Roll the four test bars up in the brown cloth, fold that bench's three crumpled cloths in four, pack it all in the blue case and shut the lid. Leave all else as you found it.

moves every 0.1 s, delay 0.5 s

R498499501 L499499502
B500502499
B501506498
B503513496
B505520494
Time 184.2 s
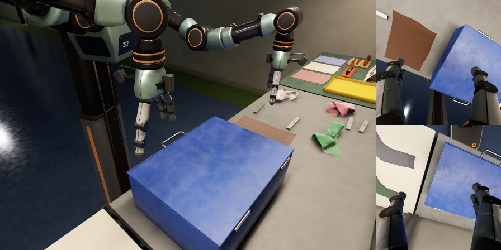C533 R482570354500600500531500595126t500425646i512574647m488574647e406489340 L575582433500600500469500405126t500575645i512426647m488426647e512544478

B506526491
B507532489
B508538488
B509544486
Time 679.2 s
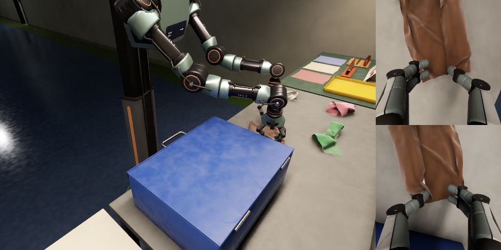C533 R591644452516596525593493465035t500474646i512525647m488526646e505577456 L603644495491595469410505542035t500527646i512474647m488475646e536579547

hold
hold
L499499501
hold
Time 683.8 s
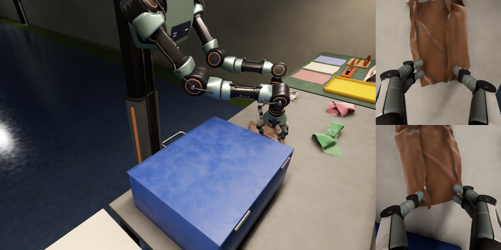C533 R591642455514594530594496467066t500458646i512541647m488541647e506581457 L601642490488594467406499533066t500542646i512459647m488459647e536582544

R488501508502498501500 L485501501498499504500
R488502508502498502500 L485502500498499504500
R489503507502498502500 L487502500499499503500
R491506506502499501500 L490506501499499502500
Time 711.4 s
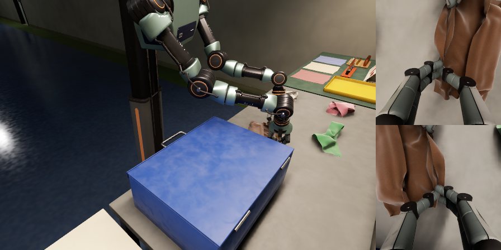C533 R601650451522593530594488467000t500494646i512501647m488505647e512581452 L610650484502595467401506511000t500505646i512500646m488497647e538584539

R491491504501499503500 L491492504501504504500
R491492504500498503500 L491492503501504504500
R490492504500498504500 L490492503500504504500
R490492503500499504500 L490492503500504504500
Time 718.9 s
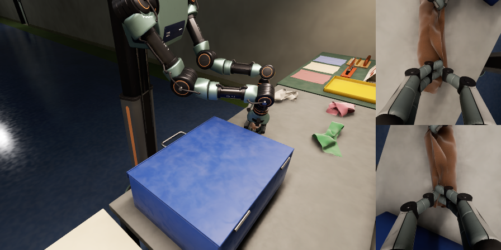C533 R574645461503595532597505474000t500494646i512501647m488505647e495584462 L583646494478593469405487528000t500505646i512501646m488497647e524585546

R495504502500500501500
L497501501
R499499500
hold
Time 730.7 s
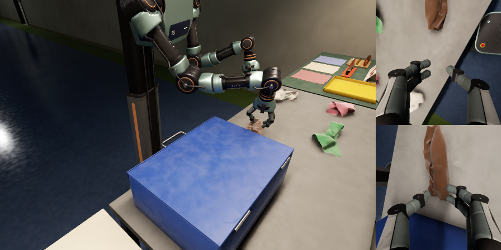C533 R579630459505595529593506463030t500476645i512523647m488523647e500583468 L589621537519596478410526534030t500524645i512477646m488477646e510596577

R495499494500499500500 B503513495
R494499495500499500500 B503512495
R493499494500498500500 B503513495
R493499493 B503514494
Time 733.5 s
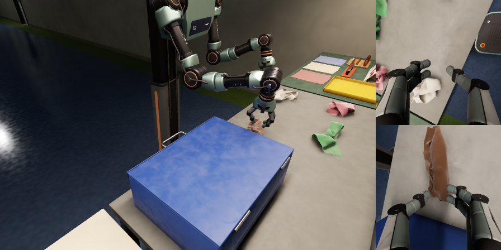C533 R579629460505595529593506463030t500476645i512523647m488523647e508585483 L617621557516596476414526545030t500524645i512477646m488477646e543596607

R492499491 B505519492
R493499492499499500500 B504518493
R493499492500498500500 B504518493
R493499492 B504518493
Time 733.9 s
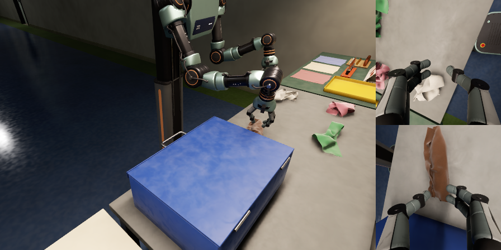C533 R579629460505595530593506463030t500476645i512523647m488523647e509585485 L622621560515596475415526547030t500524645i512477646m488477646e549596611

R492499491500499500500 B504518493
R493499492500499500500 B504517493
R493499493500498500500 B504517493
R493499492 B504518493
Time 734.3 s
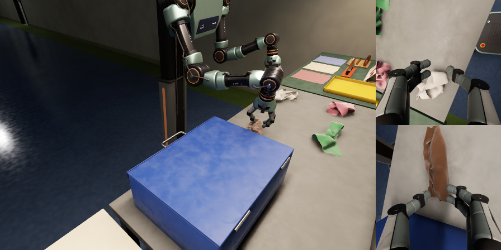C533 R579630460505595529593506463030t500476645i512523647m488523647e511584488 L627621563515596475416526549030t500524645i512477646m488477646e556596615

R493499492499499499500 B504518492
R493498492499499499500 B504518492
R493499492500498500500 B504517493
R493499492 B504517494
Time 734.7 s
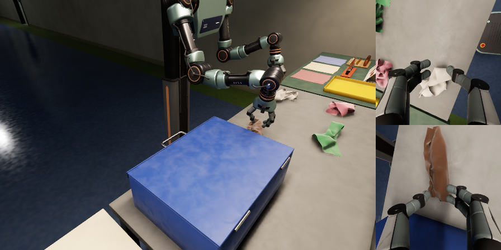C533 R579629460505595530593507464030t500476645i512523647m488523647e513584490 L632621565514596475417526550030t500524645i512477646m488477646e562596620

R494499492500499500500 B504516493
R493499492500498500500 B504516493
R493499493 B504517493
R494499494500499500500 B504516494
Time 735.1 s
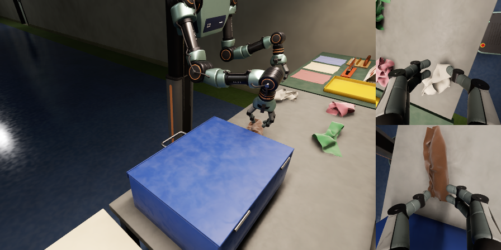C533 R579629460505595529593506463030t500476645i512523647m488523647e514583493 L637621568514596474419526552030t500524645i512477646m488477646e568596624

R494499494500499500500 B504516494
R494499493 B503515494
R493499493500499500500 B503516493
R493499493499498500500 B504515494
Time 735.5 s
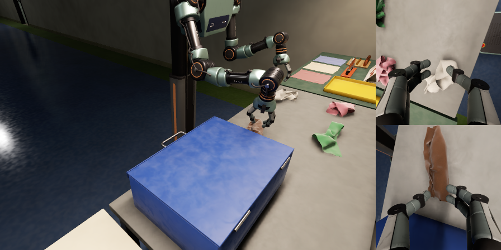C533 R579630460505595530593506464030t500476645i512523647m488523647e516582495 L641621570513596474420526554030t500524645i512477646m488477646e574596627

R494499494 B504515494
R495499493500499500500 B503514494
R494499493500499500500 B503515494
R494498494 B503514495
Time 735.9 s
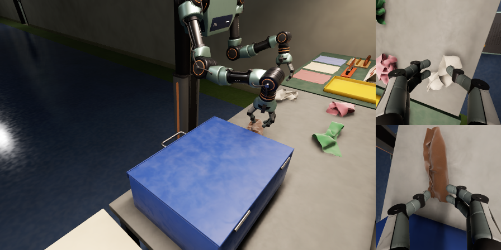C533 R579630460505595530593506463030t500476645i512523647m488523647e518581498 L646621572513596474421526555030t500524645i512477646m488477646e579596631

R494498495500499500500 B503514494
R495498495500499500500 B503513494
R495499494500499500500 B503513495
R495500494500499500500 B503512495
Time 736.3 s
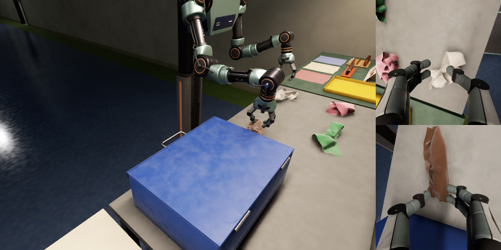C533 R579630460505595529593506463030t500476645i512523647m488523647e520579500 L650621574512596474422526557030t500524645i512477647m488477646e585596634

R495499495500499500500 B503512495
R495499496500499500500 B503512495
R495499496500499500500 B503511496
R496499496499499500500 B502511496
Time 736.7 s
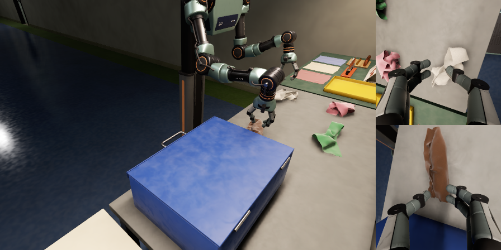C533 R579629460505595529593506463030t500476645i512523647m488523647e523578502 L654621576512596473423526558030t500524645i512477646m488477646e590596637

R496498495499499500500 B502511496
R496498496500499500500 B502510496
R496498496 B503509496
R496499496500499500500 B502509496
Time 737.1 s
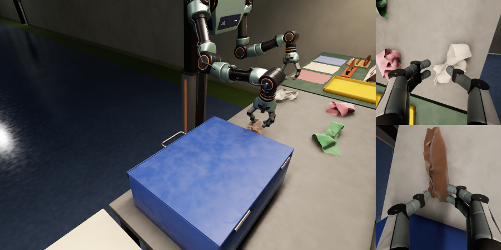C533 R579630460505595530593506463030t500476645i512523647m488523647e525577504 L658621577511596473423526559030t500524645i512477646m488477646e594596639

R496500496 B502509496
R496499498 B502508497
R496498498500499500500 B502508497
R497499498 B502507497
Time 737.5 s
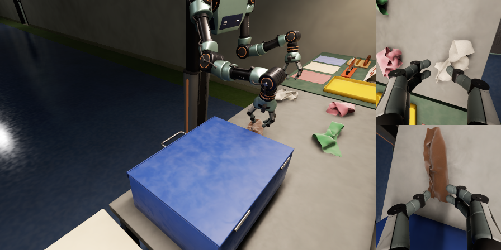C533 R580629460505595529593506463030t500476645i512523647m488523647e527576505 L661621579511596473424526560030t500524645i512477646m488477646e598596641

R497499498 B501507497
R497499498 B501506497
R497499498 B501506498
R498498499 B502505498
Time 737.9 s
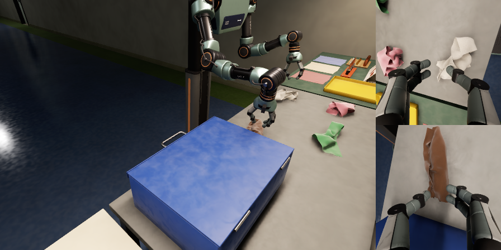C533 R580629460505595529593506464030t500476645i512523647m488523647e528575506 L663621580511596473425526560030t500524645i512477646m488477646e601596643

R498498498500499500500 B501505498
B501505498
R498499499 B501504499
B501503499
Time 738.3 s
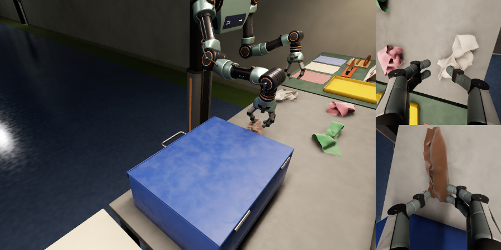C533 R579630460505595529593506463030t500476645i512523647m488523647e529575508 L665621580511596473425526561030t500524645i512477646m488477646e603596644

R498499500 B500503499
hold
B501502499
R499499501
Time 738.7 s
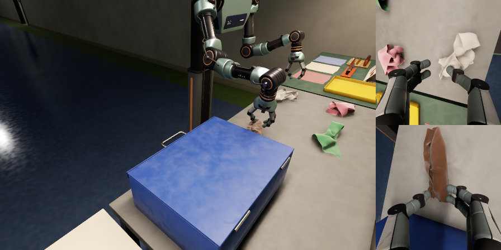C533 R580629460505595530593507464030t500476645i512523647m488523647e531574508 L667621581511596473425526561030t500524645i512477646m488477646e605596645

hold
R500499500
hold
hold
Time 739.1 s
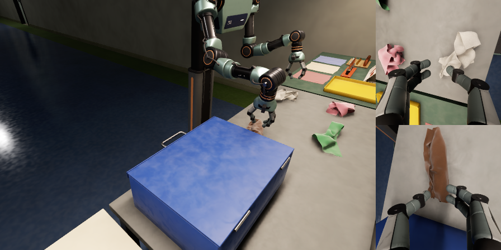C533 R580629461505595529593506463030t500476645i512523647m488523647e531574509 L667621581511596473426526562030t500524645i512477646m488477646e606596645

hold
hold
R496506500498501501500t500502500i500498500m500497500
R492512499496502502500t500503499m500497499
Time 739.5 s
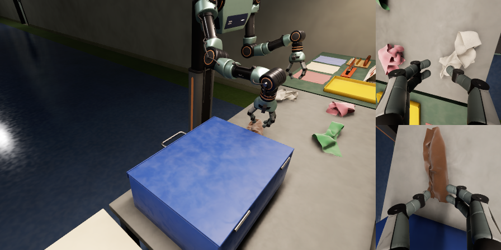C533 R580630460505595530593506463030t500476645i512523647m488523647e531574509 L668621581510596473426526562030t500524645i512477646m488477646e606596645

R489516499495503502500t500509497i500493498m500492497
R488515499494503502500t500502500i500498500m500498500
R489515500494503503500t500506499i500495499m500495499
R489516499495502503500t500499501i500500501m500501501
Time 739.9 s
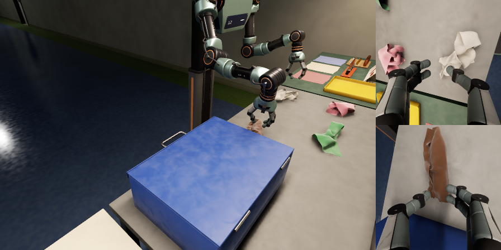C533 R579631460505596529593507463029t500476645i512523646m488522647e531574509 L667621581510596473426526562030t500524645i512477646m488477646e606596645

R490516499495502502500t500497501i500501501m500503501
R490515499495502502500
R494508500
R497503501499501501500m500501500
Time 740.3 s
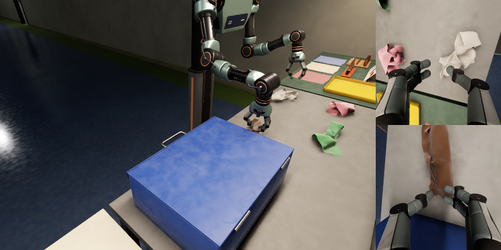C533 R575638459502598521591507458020t500481644i512519646m488517646e527577512 L667621581511596473426526562030t500524645i512477646m488477646e606596645

R500499501
hold
hold
hold
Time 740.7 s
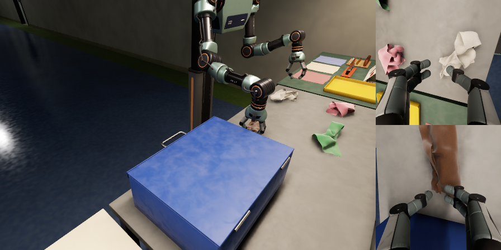C533 R571644458500599515589507456023t500479645i512519647m488520647e525579514 L667621581510596473426526562030t500524645i512477646m488477646e606596645

R500498501
hold
hold
hold
R500508499
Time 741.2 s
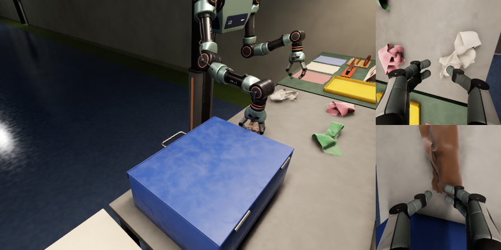C533 R571644458500599515589507455024t500479645i512520647m488520647e525579514 L667621581511596473426526562030t500524645i512477646m488477646e606596645

R500516497
R499515499
R499509500
R499506500
R499505501
hold
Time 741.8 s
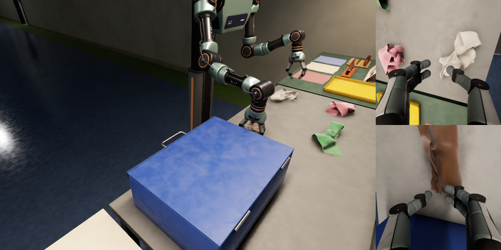C533 R571648457499599515589507455024t500479645i512520647m488520647e527579513 L667621581511596473426526562030t500524645i512477646m488477646e606596645

hold
hold
Ri500502500
Rt500503500i500498500m500497500
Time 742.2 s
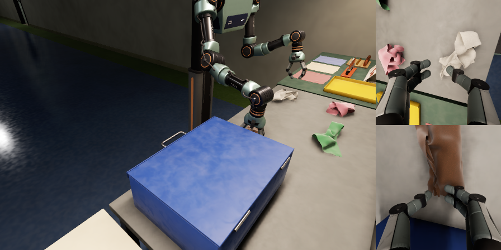C533 R571651457500599515589507455024t500479645i512519647m488520647e528579513 L667621581511596473426526562030t500524645i512477646m488477646e606596645

Rt500504500i500496500m500495500
Rt500504500m500495500
Rt500504500i500496500m500495500
Rt500504500i500496500m500496500
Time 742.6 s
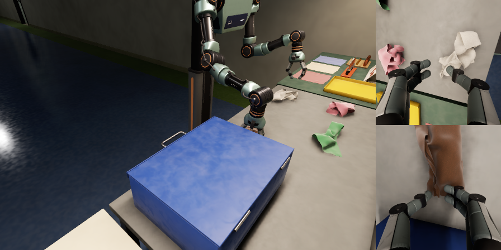C533 R571651457500599515589507455023t500479645i512519646m488520647e528579513 L667621581510596473426526562030t500524645i512477646m488477646e606596645

Rt500502500i500499500m500498500
Rt500509497i500493498m500493498
Rt500501500i500499500m500498500
Rt500507498i500495499m500494498
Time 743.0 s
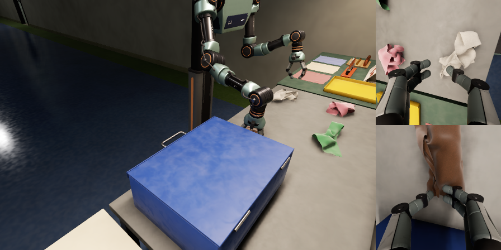C533 R571652457500599515589507455015t500483645i512515646m488515647e528579513 L667621581510596473426526562030t500524645i512477646m488477646e606596645

Rt500498502i500502501m500502501
hold
hold
hold
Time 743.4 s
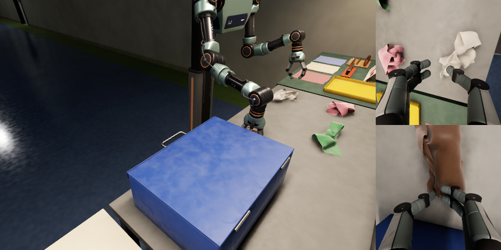C533 R571652457499599515589507455004t500489644i512510645m488510646e528579513 L667621581511596473426526562030t500524645i512477646m488477646e606596645

Rt500499500
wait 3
R500500501
R500501502
R500501502
R500501502
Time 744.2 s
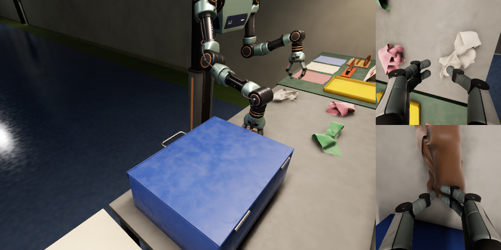C533 R571651457500599515589507455008t500487646i512512646m488512647e528579513 L667621581510596473426526562030t500524645i512477646m488477646e606596645

hold
hold
hold
Rt500501500m500499500
Rt500505500i500496501m500495500
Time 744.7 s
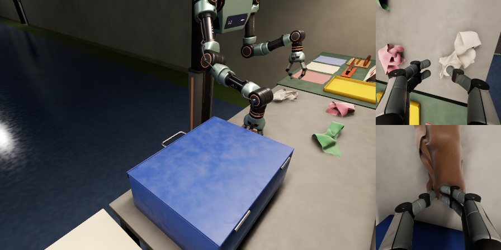C533 R571652457499599515589507455007t500487646i512512646m488512647e528579513 L667621581510596473426526562030t500524645i512477646m488477646e606596645

hold
Rt500505500i500496500m500495500
Rt500505500i500494500m500494500
Rt500505500i500494500m500495500
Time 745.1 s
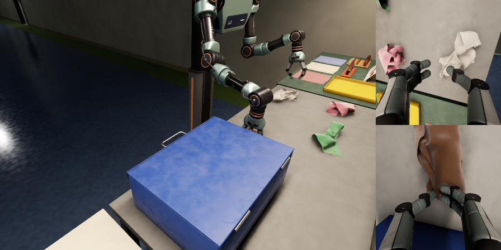C533 R571652457500599515589507455007t500487646i512512646m488512647e528579513 L667621581510596473426526562030t500524645i512477646m488477646e606596645

Rt500505500i500494500m500494500
Rt500502499i500498499m500498499
Rt500514492i500488494m500488494
Rt500525485i500480489m500479489
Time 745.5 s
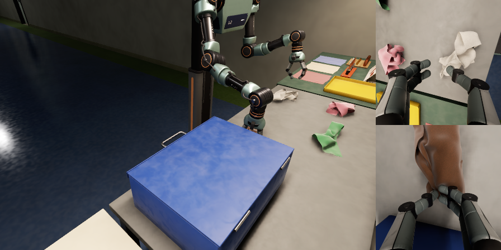C533 R571653457500599515589507455000t500493646i512507647m488506647e528579513 L667621581510596473426526562030t500524645i512477646m488477646e606596645

Rt500531479i500475485m500475485
Rt500529480i500477486
Rt500526482
Rt500522484i500482489m500481489
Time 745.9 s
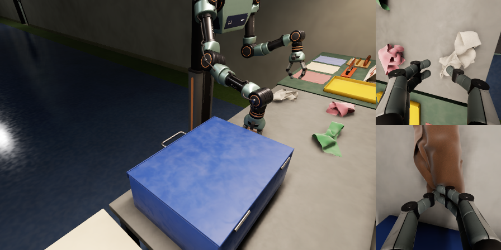C533 R571653457500599515589507455000t500495646i512504647m488503647e528579513 L667621581511596473426526562030t500524645i512477646m488477646e606596645

hold
hold
hold
hold
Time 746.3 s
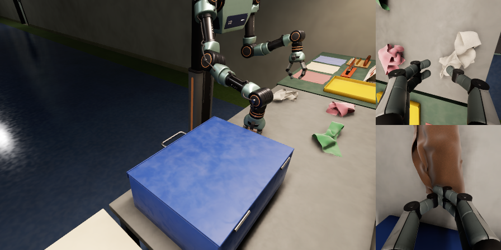C533 R571653457500599515589507455000t500503642i512498644m488497644e528579514 L667621581510596473426526562030t500524645i512477646m488477646e606596645

hold
R497497503499500500500
R494494505
R492494505498499500500
R493496505498498500500
R494497505498497501500
R494498505497498501500
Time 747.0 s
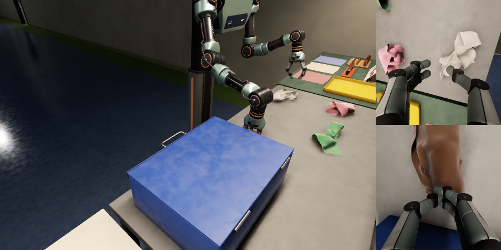C533 R571652457500599515589507455000t500503642i512498644m488497644e528579514 L667621581510596473426526562030t500524645i512477646m488477646e606596645

R494498505497498501500
R494498505497498501500
R496498503t500492503i500506502m500508502
Rt500491503i500507503m500508503
